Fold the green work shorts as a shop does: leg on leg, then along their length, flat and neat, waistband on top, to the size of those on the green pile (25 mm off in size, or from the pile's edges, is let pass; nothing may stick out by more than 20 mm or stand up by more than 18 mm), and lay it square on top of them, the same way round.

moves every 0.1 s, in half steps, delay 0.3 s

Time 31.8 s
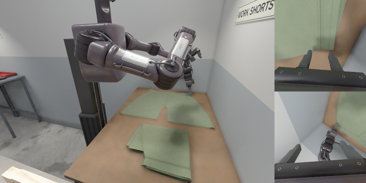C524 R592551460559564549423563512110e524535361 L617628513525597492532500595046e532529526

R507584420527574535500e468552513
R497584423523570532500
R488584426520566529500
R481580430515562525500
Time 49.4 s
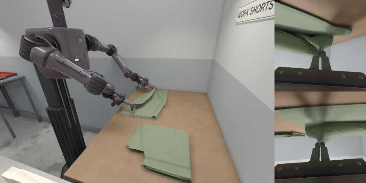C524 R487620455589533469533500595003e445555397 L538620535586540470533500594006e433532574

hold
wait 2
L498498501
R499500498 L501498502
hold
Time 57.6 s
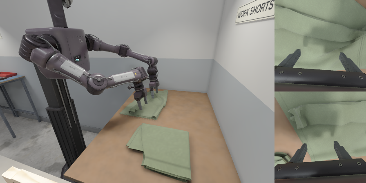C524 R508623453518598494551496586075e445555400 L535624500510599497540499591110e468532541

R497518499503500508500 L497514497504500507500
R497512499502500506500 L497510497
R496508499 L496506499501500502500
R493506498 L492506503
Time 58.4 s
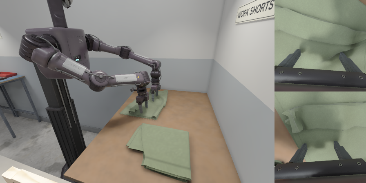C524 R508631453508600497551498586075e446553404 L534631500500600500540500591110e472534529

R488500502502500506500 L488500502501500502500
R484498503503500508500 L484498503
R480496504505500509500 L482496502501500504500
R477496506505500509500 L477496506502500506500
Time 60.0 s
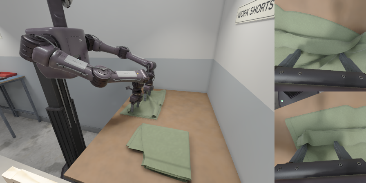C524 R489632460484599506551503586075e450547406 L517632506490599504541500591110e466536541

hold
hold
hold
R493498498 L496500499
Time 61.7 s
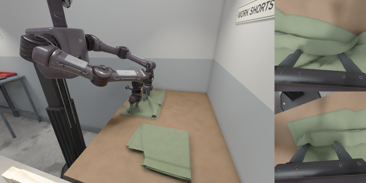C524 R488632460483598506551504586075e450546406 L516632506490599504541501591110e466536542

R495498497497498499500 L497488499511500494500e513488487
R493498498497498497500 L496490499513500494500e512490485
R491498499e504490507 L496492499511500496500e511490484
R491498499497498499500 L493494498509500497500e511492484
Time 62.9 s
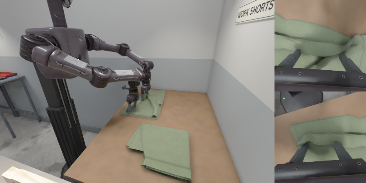C524 R484632461488599502546504588075e450547403 L512630507495599516541487591110e468529542

R482496502503496495500 L480498504499500498500e492500513
R482498502502494493500 L480496504499500496500
R482496504506494492500 L480494504498500494500
R482492504509494491500 L480492504497500492500
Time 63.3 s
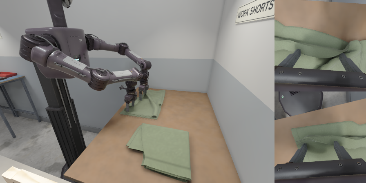C524 R481632463491600504543501590075e449549400 L508630509496599516540487591110e467528545

R484488501511494490500 L480488504496502493500
R481486500511492490500 L479486505495502491500
R481484500511492488500 L479484507497500491500
R479484501511494488500 L480482509497500491500
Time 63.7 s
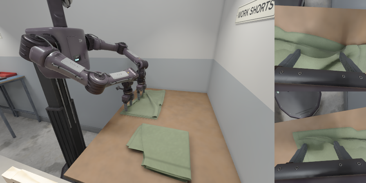C524 R478631463498600508538493592075e447552394 L504629510501599514540487591110e463527551

R478482499510494486500 L480478509494502489500
R480478498511494484500 L480476509492502488500
R480474496513496481500 L482470510489502485500
R477470495513496481500 L482466510488502483500
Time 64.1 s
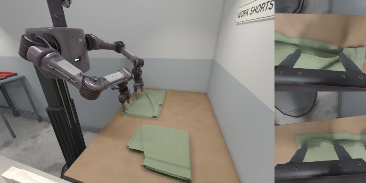C524 R474627464506598517532482593075e444554384 L500625512508599510540487591110e458525558

R477468493513496481500 L481460513490502484500
R478468491513496481500 L480460511491502486500
R485478492509498489500 L489476506494502489500
L496492501
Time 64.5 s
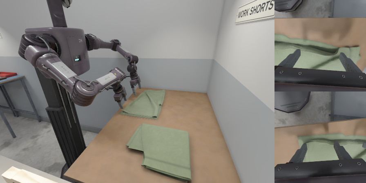C524 R469621463519595526525470592075e440556374 L496618515519598502540490591110e447521569

hold
hold
hold
hold
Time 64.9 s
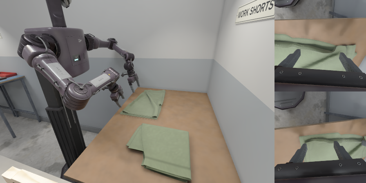C524 R467618462526592531522463590075e436556366 L494614516526597499540491591110e438518574

L495496497
hold
hold
hold
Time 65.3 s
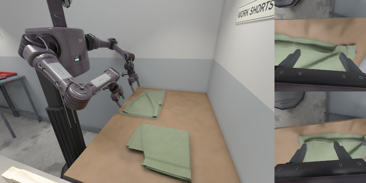C524 R467618462525592531522463590075e436556366 L495614516525597499540491591110e438518574

L522498497498498501500
L547498497
L565500497497498499500
L571502497497498497500
L573502497495496497500
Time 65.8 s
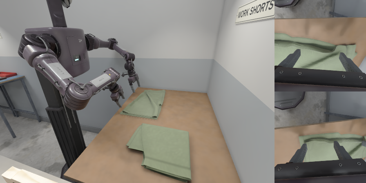C524 R467618462525592531522463590075e436556366 L497614516525597498540491591110e440518574

L575502498
L575506498497498497500
L573508497495496497500
L567510499495496497500
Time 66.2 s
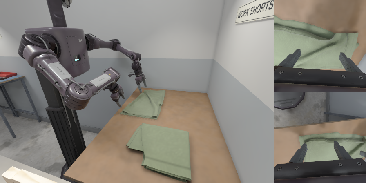C524 R467618462525592531522463590075e436556366 L513615515526596496538494592110e447521569

L561512499495496497500e535508465
L550514498495496497500
L544514498495496497500
L531516498497496497500
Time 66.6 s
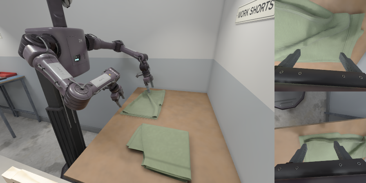C524 R467618462525592531522463590075e436556366 L530617515527596493536497593110e455524562

L523516499497498497500
L515522499
L512526498
L508528499
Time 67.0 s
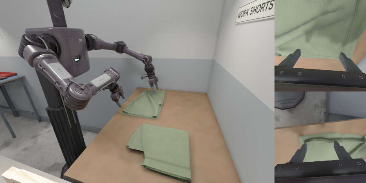C524 R467618462525592531522463590075e436556366 L540621515529595491533500594110e460526556

L504530499
L500526500
L499522498
L502512499
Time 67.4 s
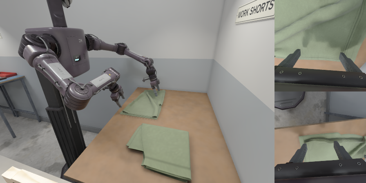C524 R467618462525592531522463590075e436556366 L543627515529595490533500595110e462529552

L506502498
L508496497
L509496495
L511496496
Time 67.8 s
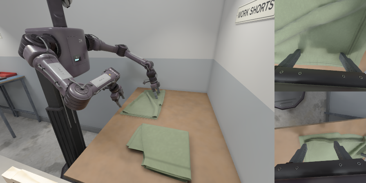C524 R467618462525592531522463590075e436556366 L544633515529595490533500595110e463532550

L511496496
L509498497
L509498497
L508496497
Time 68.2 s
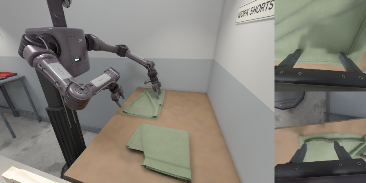C524 R467618462525592531522463590075e436556366 L547632515529595490533500595110e464532547

L505496496
L501498497
hold
hold
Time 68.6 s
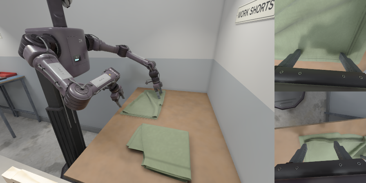C524 R467618462525592531522463590075e436556366 L550632514529595490533500595110e466532544

L492494501
L487488500
L485486501
L486490503
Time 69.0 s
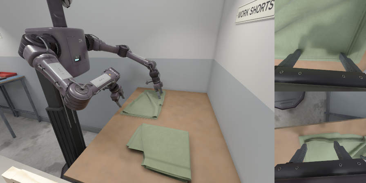C524 R467618462525592531522463590075e436556366 L550632514529595490533500595110e466532544

L484494501
L481496500
L477498501e497494509
L476502504
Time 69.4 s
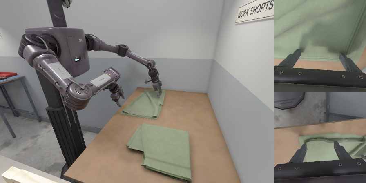C524 R467618462525592531522463590075e436556366 L548631515529595490533500595110e464531547

L478504503
L482504502
L489506499
L495506497
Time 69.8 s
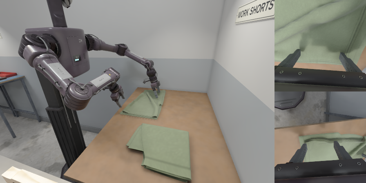C524 R467618462525592531522463590075e436556366 L544631516529595490533500595110e462530551

L497504499
L499502498
L499500498
L501498497
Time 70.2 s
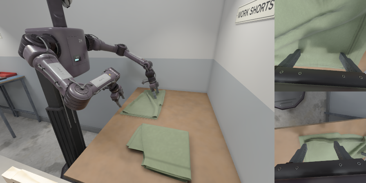C524 R467618462525592531522463590075e436556366 L541633516529595490533500595110e461531552

L506496498
L509496497
L511498496
L513498496
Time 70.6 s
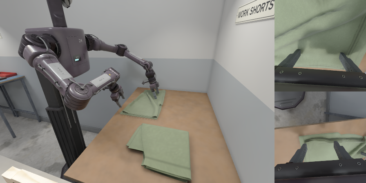C524 R467618462525592531522463590075e436556366 L542633516529595490533500595110e462531551

L515496495
L515496495
L509498497
hold
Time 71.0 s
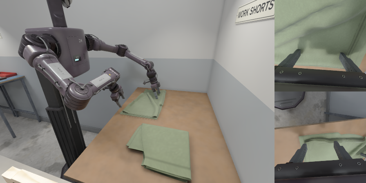C524 R467618462525592531522463590075e436556366 L545633515529595490533500595110e463532549

hold
hold
hold
hold
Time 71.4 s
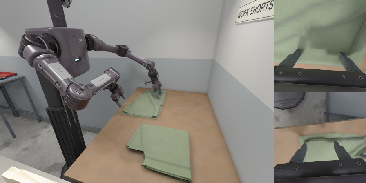C524 R467618462525592531522463590075e436556366 L547633515529595490533500595110e465532546

hold
L497500499
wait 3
L502498499
L506498498
L509496495
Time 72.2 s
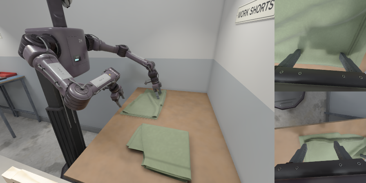C524 R467618462525592531522463590075e436556366 L547633515529595490533500595110e465532546

L511498494
L511498496
L509498497
L509498497
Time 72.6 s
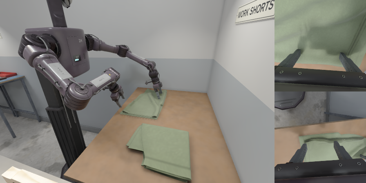C524 R467618462525592531522463590075e436556366 L549633515529595490533500595110e466532545

L509498497
L508498497
L506498498
hold
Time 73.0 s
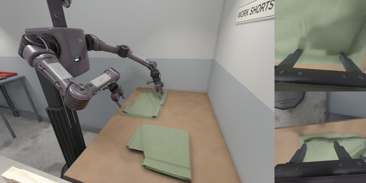C524 R467618462525592531522463590075e436556366 L552633514529595490533500595110e467533541

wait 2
L497498499
L497492499
L496482499
L494472500
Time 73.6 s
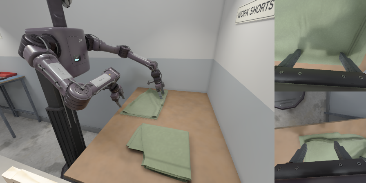C524 R467618462525592531522463590075e436556366 L554633514529595490533500595110e468533539

L493468498
L490468501502502499500
L486470503501504497500
L479472507503508495500
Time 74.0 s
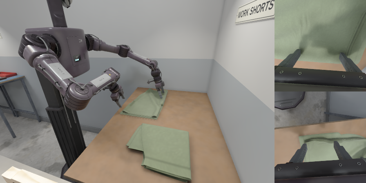C524 R467618462525592531522463590075e436556366 L554630514529595490533500595110e468532541

L470474510502512493500
L461474515501512491500e470480550
L450476521502512493500
L442480523504514492500
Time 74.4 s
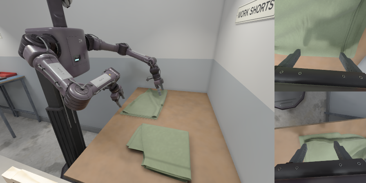C524 R467618462525592531522463590075e436556366 L551624515531595490536498593110e465528548

L437482527504514492500
L434486529502512493500
L434490529502510493500
L437494527503508495500
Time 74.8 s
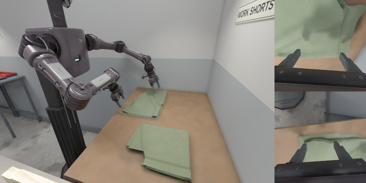C524 R467618462525592531522463590075e436556366 L541619520536593488545494589110e456524561

L443494525501508496500
L457496516499506498500
hold
hold
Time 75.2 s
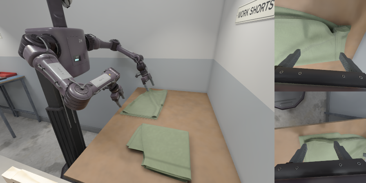C524 R467618462525592531522463590075e436556366 L527617527539591487551490585110e442520572

L499500498
hold
L500504500500504500500
L508516497496508501500
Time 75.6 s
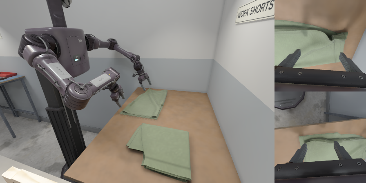C524 R467618462525592531522463590075e436556366 L522617529540591486553490584110e437519575

L512526498493512504500
L510528499491512505500
L506526498491512505500
L502522499493512504500
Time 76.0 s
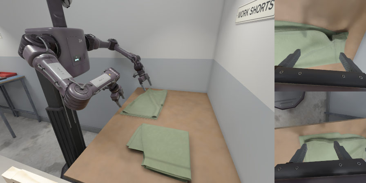C524 R467618462525592531522463590075e436556366 L523619529539591484556491582110e438520574

L498520501494510502500
L494520502e512504492
L491520503
L489518506500500500500
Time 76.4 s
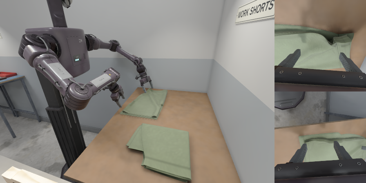C524 R467618462525592531522463590075e436556366 L525625529533591474564499577110e442522572

L486516509
L488510508
L486506509
L486506509
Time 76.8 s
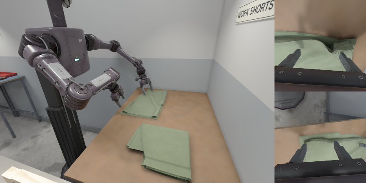C524 R467618462525592531522463590075e436556366 L523630530532591472566500575110e443523571

L485504507
L487502506
L491502505
L494502502
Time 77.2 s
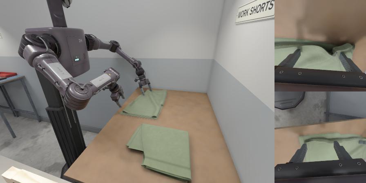C524 R467618462525592531522463590075e436556366 L521632532532591472566500575110e441524572

hold
L494500500
hold
hold
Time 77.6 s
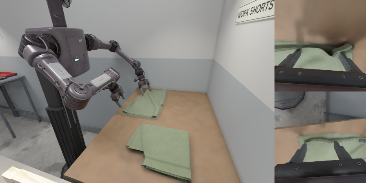C524 R467618462525592531522463590075e436556366 L520633533532591472566500575110e440523572

hold
L497490499
L497480499
L496472495
